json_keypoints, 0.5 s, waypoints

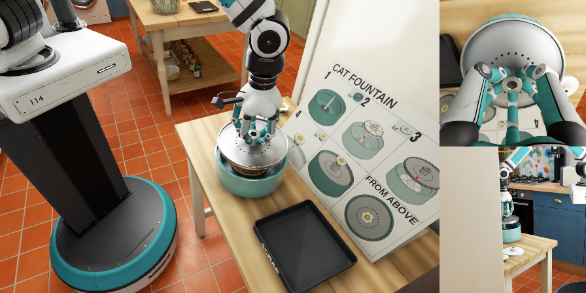R 566 245 145, 0 0 -100, 0 100 0, 25, tips 0 -21 146, 20 -5 146, 12 15 145, -13 17 145, -21 -5 146. Base. Camera 761 -185 573, -40 58 -71, 81 58 2
{"arm": {"points": [566.4, 245.8, 265.0, 566.3, 222.8, 145.0, 566.4, 267.9, 144.9], "thumb": [0.0, -20.7, 145.7], "index": [20.0, -5.5, 145.9], "middle": [12.1, 15.3, 145.0], "ring": [-12.5, 17.3, 145.2], "little": [-20.7, -4.7, 146.0]}, "base": [0.0, 0.0, 0.000]}

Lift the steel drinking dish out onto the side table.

{"arm": {"points": [477.2, 264.9, 292.9, 476.9, 249.3, 173.0, 477.0, 279.4, 172.9], "thumb": [0.0, 6.1, 127.7], "index": [-18.1, 5.7, 116.3], "middle": [-10.0, -12.6, 118.0], "ring": [9.5, -12.6, 117.9], "little": [17.1, 3.9, 117.1]}, "base": [0.1, 0.0, 0.001]}
